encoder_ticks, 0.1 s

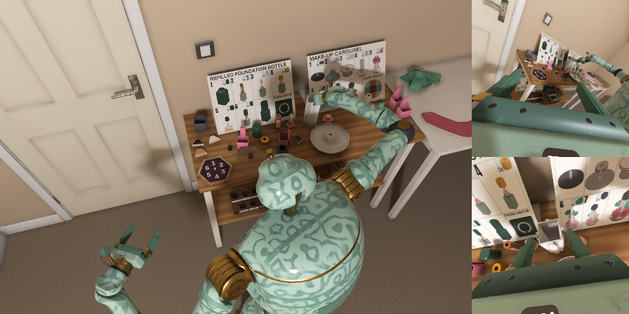R joints 36 94 -28 100 78 -55 -122, 544 -599 203, 66 -27 -70, -37 -93 1, 63. L joints -8 50 40 113 -70 81 -66, 426 360 263, 51 -86 -7, -80 -51 31, 110. Torso joints 236. Base. Camera -183 367 1338, 49 -33 -80, -61 -79 -5
2461,3121,1727,3188,2934,1419,655,63,1961,2616,2502,3339,1249,2968,1298,110,236,0,0,2048

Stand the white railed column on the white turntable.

2465,3102,1739,3179,2929,1402,652,63,1960,2616,2502,3339,1249,2968,1297,110,236,0,0,2048
